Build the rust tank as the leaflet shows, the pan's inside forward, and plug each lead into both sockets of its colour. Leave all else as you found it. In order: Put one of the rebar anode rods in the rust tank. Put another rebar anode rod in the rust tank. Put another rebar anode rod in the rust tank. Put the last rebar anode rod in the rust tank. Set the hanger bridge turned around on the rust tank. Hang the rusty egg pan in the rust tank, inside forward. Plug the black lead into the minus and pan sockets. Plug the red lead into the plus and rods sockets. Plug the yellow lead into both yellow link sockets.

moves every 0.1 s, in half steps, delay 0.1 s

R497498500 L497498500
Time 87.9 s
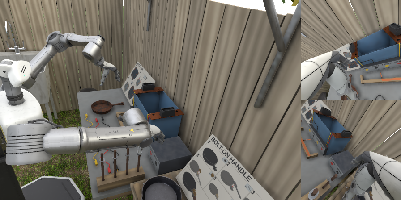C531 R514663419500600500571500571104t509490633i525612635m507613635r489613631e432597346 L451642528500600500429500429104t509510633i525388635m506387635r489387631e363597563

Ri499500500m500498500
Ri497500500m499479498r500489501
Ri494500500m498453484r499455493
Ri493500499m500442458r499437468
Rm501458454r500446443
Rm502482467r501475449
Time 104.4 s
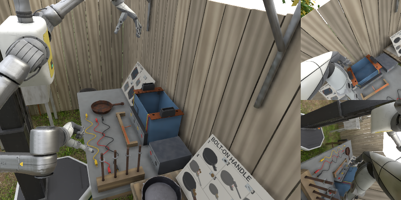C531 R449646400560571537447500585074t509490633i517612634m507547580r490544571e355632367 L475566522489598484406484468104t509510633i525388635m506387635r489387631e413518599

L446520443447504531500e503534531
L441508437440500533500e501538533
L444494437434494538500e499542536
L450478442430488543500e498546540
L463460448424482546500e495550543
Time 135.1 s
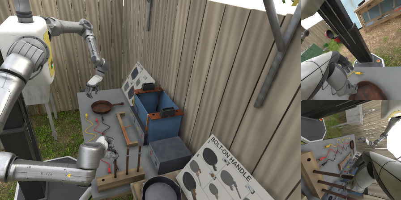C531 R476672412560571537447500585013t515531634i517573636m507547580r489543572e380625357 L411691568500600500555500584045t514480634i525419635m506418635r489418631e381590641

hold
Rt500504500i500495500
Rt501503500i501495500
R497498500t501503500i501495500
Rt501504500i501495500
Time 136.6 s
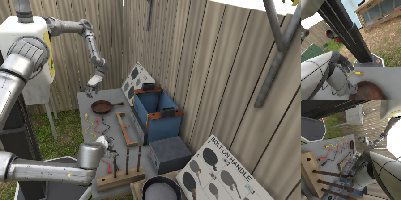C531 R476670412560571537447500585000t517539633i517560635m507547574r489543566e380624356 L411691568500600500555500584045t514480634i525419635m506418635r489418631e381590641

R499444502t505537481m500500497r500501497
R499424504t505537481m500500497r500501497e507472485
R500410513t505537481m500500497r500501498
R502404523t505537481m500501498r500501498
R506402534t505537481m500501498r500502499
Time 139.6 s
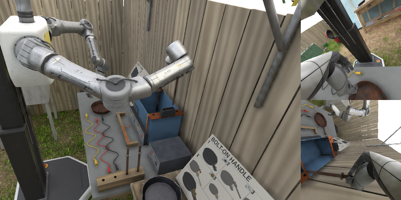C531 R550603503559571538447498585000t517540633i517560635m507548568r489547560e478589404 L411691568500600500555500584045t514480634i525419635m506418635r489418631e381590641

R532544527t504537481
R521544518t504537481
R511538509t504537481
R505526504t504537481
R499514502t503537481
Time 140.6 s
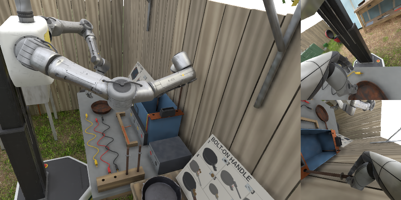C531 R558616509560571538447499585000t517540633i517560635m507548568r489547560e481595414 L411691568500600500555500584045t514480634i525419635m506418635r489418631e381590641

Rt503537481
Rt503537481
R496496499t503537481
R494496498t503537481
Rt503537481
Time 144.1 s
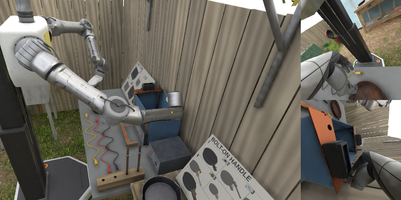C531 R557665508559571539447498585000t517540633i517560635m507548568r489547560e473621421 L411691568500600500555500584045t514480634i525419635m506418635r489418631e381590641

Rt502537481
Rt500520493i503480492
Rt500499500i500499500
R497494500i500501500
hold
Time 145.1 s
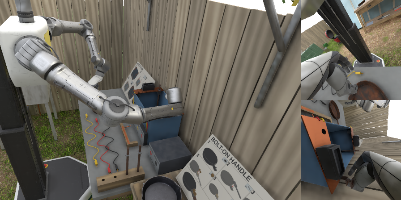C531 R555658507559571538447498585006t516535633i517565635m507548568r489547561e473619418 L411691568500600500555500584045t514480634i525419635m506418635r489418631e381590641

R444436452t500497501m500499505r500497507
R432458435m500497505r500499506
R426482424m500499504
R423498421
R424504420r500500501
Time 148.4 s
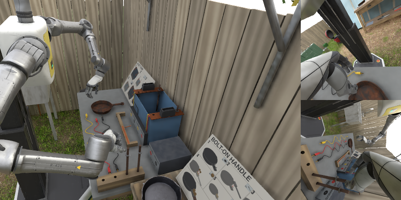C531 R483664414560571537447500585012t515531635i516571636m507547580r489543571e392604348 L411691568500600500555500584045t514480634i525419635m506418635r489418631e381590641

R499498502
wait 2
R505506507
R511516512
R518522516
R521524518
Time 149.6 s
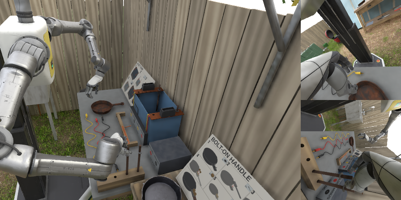C531 R490671418560571537447500585012t515531635i516571636m507547580r489543571e399610351 L411691568500600500555500584045t514480634i525419635m506418635r489418631e381590641

hold
Rt501505500i500496500
Rt501506500i500495500
Rt501506500i501494500
Rt501505500i501494500
Rt501505500i501494500
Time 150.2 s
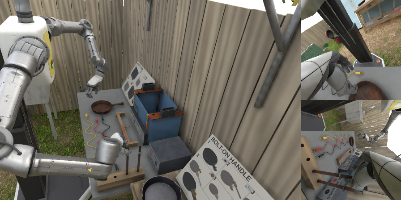C531 R490671418560571537447500585005t516536635i517566636m507547580r489543571e399610351 L411691568500600500555500584045t514480634i525419635m506418635r489418631e381590641

Rt501505500i501494500
Rt501507498i501493498m500500499
Rt502522491i503478490m500500497r500500498
Rt504535482i506466481m500500496r500500497
Rt505539479i508463478r500500497
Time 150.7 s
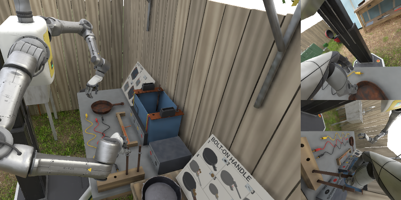C531 R490671418560571537447500585000t517539635i517562636m507547579r489543571e399610351 L411691568500600500555500584045t514480634i525419635m506418635r489418631e381590641

Rt505538480m500500497r500500497e492526509
Rt504534483i507465481m500500497r500500497e482560521
Rt502527488i505472486m500500497r500500497e477580533
Rt502519493i504480492m500500497r500501497e479588543
R499498502500500500500t502523490i504476489m500500497r500501497e486588551
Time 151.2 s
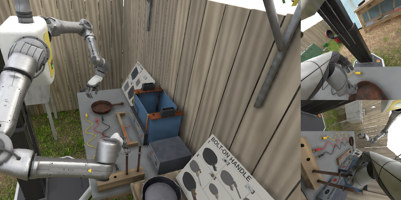C531 R490671418560571537447500585000t517541634i518561635m507547574r489544565e396620355 L411691568500600500555500584045t514480634i525419635m506418635r489418631e381591641

Rt502527488i503472486m500500497r500501497e491588558
Rt503531486i502469484m500500497r500501497e497586566
Rt504534483i505466481m500500497e503582571
Rt505538480i507463478m500501497r500501499e508562559
R497494503t505538480r500501499
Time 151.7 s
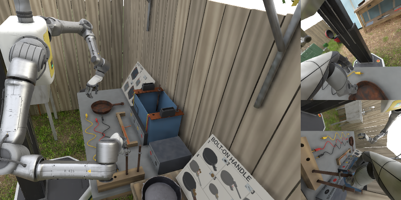C531 R490671418560571537447500585000t517541634i518561635m507547570r489545561e393643371 L411691568500600500555500584045t514480634i525419635m506418635r489418631e381590641

R497488503t505537480m500501499
R493478499t504532482i507470481
R491460498t504532482
R491440498t500506498i501496498m500499511r500497510
R495424503t502520491i504483491m500499509r500498508e517482486
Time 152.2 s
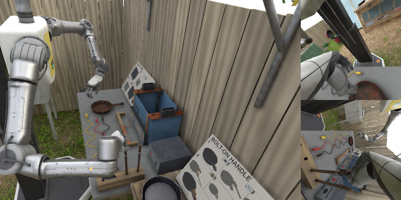C531 R490667419560571537447500585000t518547632i519553633m507548568r489546560e394646373 L411691568500600500555500584045t514480634i525419635m506418635r489418631e381590641

R502412513500502500500t503529485i505473485m500500503r500500503
R506406524500504500500t504533482i507469481m500500497r500500497
R505422525t504533482r500500497
R501458517t499496502i499503502m500499507r500499506
Rt500499502i500500502
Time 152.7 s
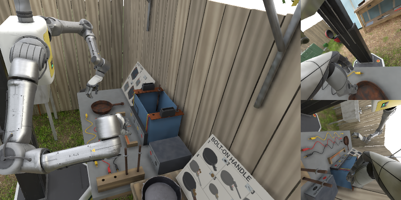C531 R491646422561571535449501586000t518547632i518556634m507547573r489544565e400639368 L411691568500600500555500584045t514480634i525419635m506418635r489418631e381590641

hold
R497498500500500500500t500501500i500499499m500501501
R494506498t500499500i500501499
R490516494t499493500i499510501
R483528489500498500500t498489499i498516501
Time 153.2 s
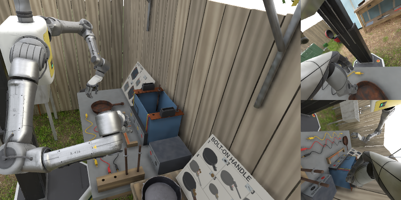C531 R491645422560571535449501586000t517542635i518556636m507547580r489544571e401639368 L411691568500600500555500584045t514480634i525419635m506418635r489418631e381590641

R479536485t498490500i498514500
R476540485500498500500t499493500
R476540485
R477540483498498499500
R477540483498496499500
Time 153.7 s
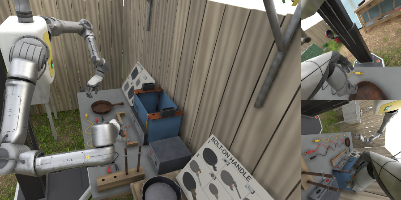C531 R486655419560571536448500585011t515531635i516570636m507547580r489544571e393642369 L411691568500600500555500584045t514480634i525419635m506418635r489418631e381590641

R480536486
R483528489
R490516494
hold
hold
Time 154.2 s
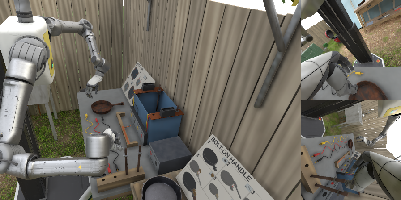C531 R482664415560571537446501584011t515531635i516570636m507547580r489544571e387643370 L411691568500600500555500584045t514480634i525419635m506418635r489418631e381590641

hold
R503508503e509508508
R509518505e514512512
R515526507e517514514
R518528507500500500500
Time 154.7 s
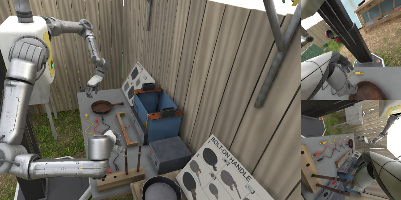C531 R483666416560571537446501584011t515531635i516570636m507547580r489544571e388644371 L411691568500600500555500584045t514480634i525419635m506418635r489418631e381590641

R515524507
R510518506
R505510504
hold
hold
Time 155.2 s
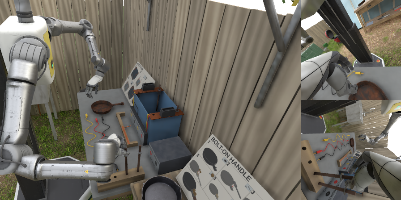C531 R487672417559571537446501584012t515531635i516570636m507547580r489544571e391647374 L411691568500600500555500584045t514480634i525419635m506418635r489418631e381590641

hold
Rt501505500i501495500
Rt501506500i501493500
Rt501506500i501493500
Rt501505500i501493500
Rt501505500i501493500
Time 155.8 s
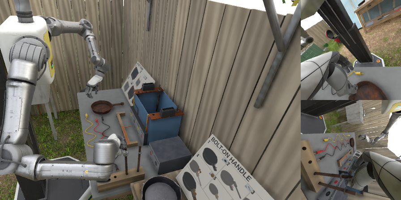C531 R487672417559571537446501584003t516537635i517564636m507547580r489544571e391647374 L411691568500600500555500584045t514480634i525419635m506418635r489418631e381590641

Rt500502499i500497499
Rt502516494i503483493m500500498r500500498
Rt504531486i506470484m500500496r500500497
Rt505540479i508462477r500500497
Rt505539480m500500497r500500497
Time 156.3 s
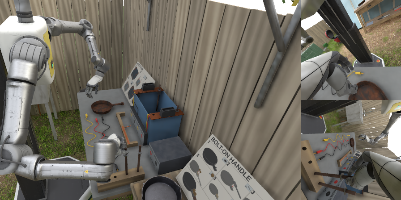C531 R487672417559571537446501584000t517539634i518560635m507547577r489544569e391647374 L411691568500600500555500584045t514480634i525419635m506418635r489418631e381590641

Rt505539480i508463478m500500497r500500497
Rt505539480m500500497r500500497
Rt505539480m500500497r500500497
Rt505539480m500500497r500501497
Rt505538480m500500497r500501497
Rt502521492i504480491m500500499r500500499
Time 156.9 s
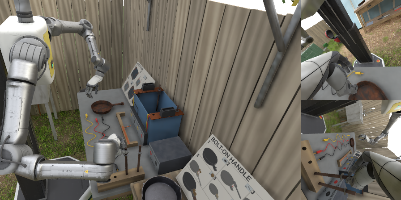C531 R487672417559571537446501584000t517539634i518560635m507548572r489544563e391647374 L411691568500600500555500584045t514480634i525419635m506418635r489418631e381590641

Rt500500501i500499500m500500502r500499502
Rt500499500i500501500
hold
Rt500500499i500500499
Ri500501499
Rt499496499i499505499
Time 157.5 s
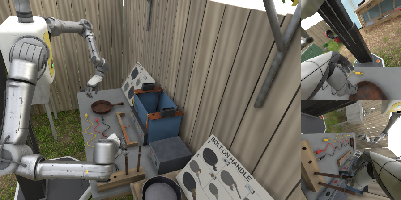C531 R487672417559571537446501584002t516537634i517562636m507548573r489544565e391647374 L411691568500600500555500584045t514480634i525419635m506418635r489418631e381590641

Ri499506500m500500502r500500503
Rt499497500r500500505
Rt500500501i500502501m500500502r500500505
R499498502m499500502
R502498504i500499500m499500502r500500502
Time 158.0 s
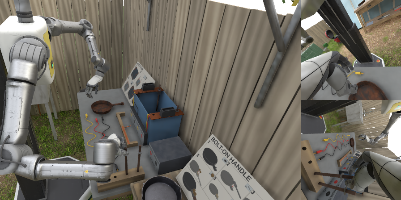C531 R487672417559571537446501584008t516533634i517567635m507548575r489543569e391647374 L411691568500600500555500584045t514480634i525419635m506418635r489418631e381590641

R502498504t500501500m500500502
R500498503m500500502
Rm500500502
Rm500500502
hold
hold
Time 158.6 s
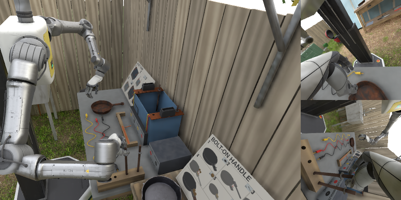C531 R488672418559571537446501584007t516534635i517567635m507548579r489543571e392647374 L411691568500600500555500584045t514480634i525419635m506418635r489418631e381590641

Rt501504500i500497500
Rt501506500i500496500
Ri501495500
Rt501505500i501495500
Rt500508497i501492497
Rt503523491i504478491m500499498r500500497
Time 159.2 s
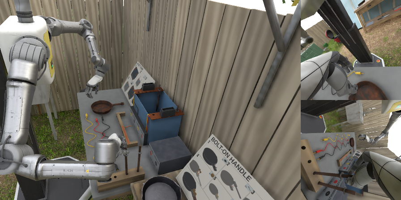C531 R488672418560571537446501584001t516539635i517563636m507548580r489543571e392647374 L411691568500600500555500584045t514480634i525419635m506418635r489418631e381590641

Rt505535482i507466482m500500496
Rt505538479i507464479r500500497
Rt505538480i506463479m500500497r500500497
Rt505537480m500500497r500500497
Rt505537480m500500497r500500497
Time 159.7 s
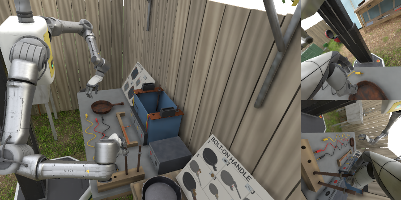C531 R488672418559571537446501584000t517541634i517561635m507547575r489543567e392647374 L411691568500600500555500584045t514480634i525419635m506418635r489418631e381590641

Rt505537480m500500497r500501497
Rt505537480m500500497r500501497
Rt502520492i503480492m500500499r500500499
Rt500499500i500499500m500500502r500499502
Ri500501500m500500502
hold
Rt500501499i500500499
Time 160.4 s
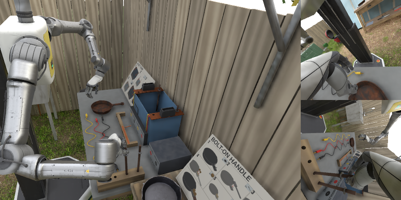C531 R488672418559571537446501584001t517538634i517563636m507548573r489543565e392647374 L411691568500600500555500584045t514480634i525419635m506418635r489418631e381590641

Rt500500499i500501500
Rt500499500i500502500
Rt500499500i500502500
Rt500499500
R496498499t500498500m500500501r500500501
Ri499500500m500499503r500500503
R496498499m500499504r500500504
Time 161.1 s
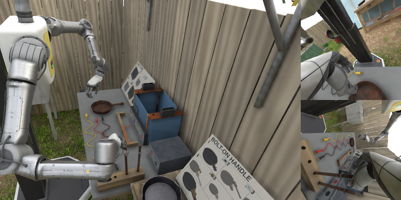C531 R487672418559571537446501584004t516537634i517566635m507548574r489543566e392647374 L411691568500600500555500584045t514480634i525419635m506418635r489418631e381590641

Rm500499504r500500504
Rr500500503
Rm499500502
Rt500502500i500497500m499501502
Rt500503500i500496500
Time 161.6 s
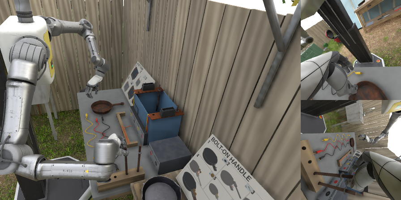C531 R487672417559571537446501584004t516536634i517566635m507546579r489543571e391647374 L411691568500600500555500584045t514480634i525419635m506418635r489418631e381590641

Ri501496500
Rt501503500i501495500
Rt500506498i501493497
Rt502521492i504479491m500500497r500501497
Rt504535483i506467482r500500497
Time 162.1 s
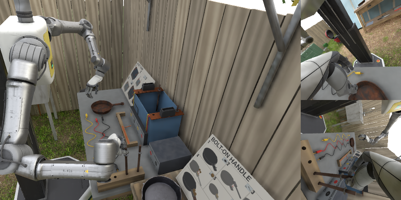C531 R487672417559571537446501584001t516538634i518561635m506547580r489543571e391647374 L411691568500600500555500584045t514480634i525419635m506418635r489418631e381590641

Rt505537481i506465480m500500497r500500497
Rt505537481m500500497r500500497
Rt505537481m500500497r500500497
Rt505536481m500500497r500500497
Rt505536481m500500497r500501497
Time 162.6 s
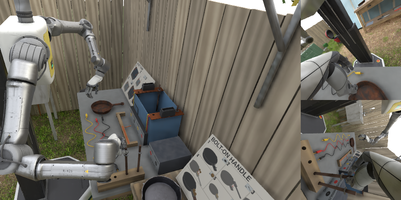C531 R487672417559571537446501584000t517540633i518560635m506548575r489544566e391647374 L411691568500600500555500584045t514480634i525419635m506418635r489418631e381590641

Rt505536481m500500497r500501497
R497496500t505536481m500500497r500501497
R497494500t505536481m500500497
R497488500t505536481m500500497r500501498
R496480502t505536481m500501497
R496468502t505536481r500502499
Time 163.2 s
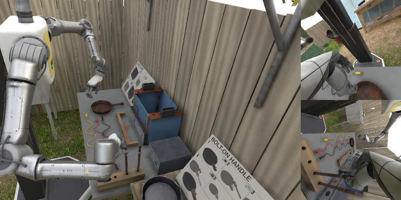C531 R487671417559571537446501584000t517540633i518560635m507548570r489545561e391646374 L411691568500600500555500584045t514480634i525419635m506418635r489418631e381590641

R494454500t505536481
R494442500t505536481
R495434503t505536481
R499424507t505536481e522482487
R501418514t505536481e529482488
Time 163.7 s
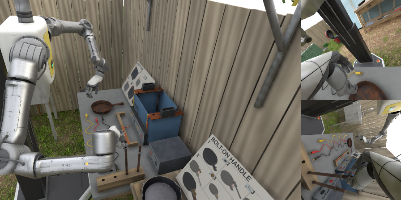C531 R487659417559572537447501584000t517540633i518560635m507549568r489547560e393642370 L411691568500600500555500584045t514480634i525419635m506418635r489418631e381590641

R505414525502504501500t506536481e537480487
R509412539502506501500t506536481
R513414553502508501500t506536481
R518418565502508501500t506536481
R520422575502510501500t506536481
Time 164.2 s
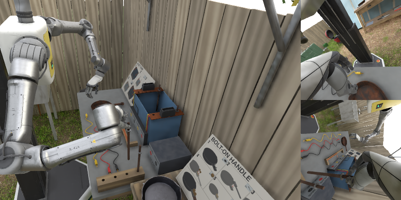C531 R489637425560572534450500587000t517540633i518560635m507549568r489547560e403636366 L411691568500600500555500584045t514480634i525419635m506418635r489418631e381590641

R522424579502512501500t506536481e580476510
R523428585502512501500t506536481
R523428588503512503500t506536481
R520432588503512503500t506536481
R519436589502510501500t506536481
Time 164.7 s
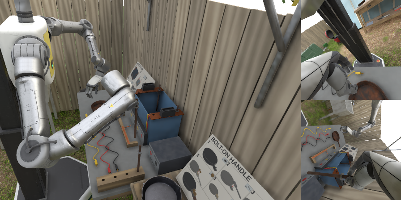C531 R496618446561574528460499592000t517540633i518560635m507549568r489547560e425628368 L411691568500600500555500584045t514480634i525419635m506418635r489418631e381590641

R515442594503510500500t506536481e594464540
R511448598503508500500t506536481e594468550
R506456605503506500500t506536481e591470559
R500466608503504500500t506536481e586474565
R495476608503504500500t506536481e580482576
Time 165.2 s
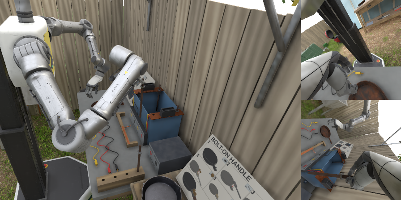C531 R501605471562575523468498595000t517540633i518560635m507549568r489547560e449617378 L411691568500600500555500584045t514480634i525419635m506418635r489418631e381590641

R489484609t506536481
R487488612t506536481
R484494612t506536481
R484496612t506536481
R484498612t506536481
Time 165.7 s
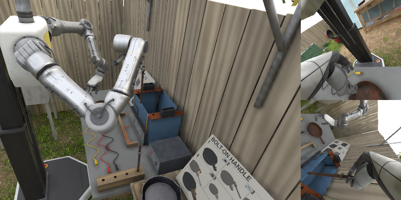C531 R499601500563575521471497596000t517540633i518560635m507549568r489547560e468612399 L411691568500600500555500584045t514480634i525419635m506418635r489418631e381590641

R482498614t506536481
R481498612t506536481
R482498611t507536481
R483502609t507536481
R483506606
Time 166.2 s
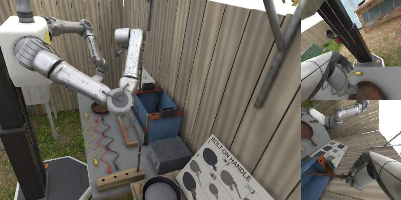C531 R496601529563575522470497595000t517540633i518560635m507549568r489547560e479611426 L411691568500600500555500584045t514480634i525419635m506418635r489418631e381590641

R484514599
R484524586
R487534571
R490540552
R494542535
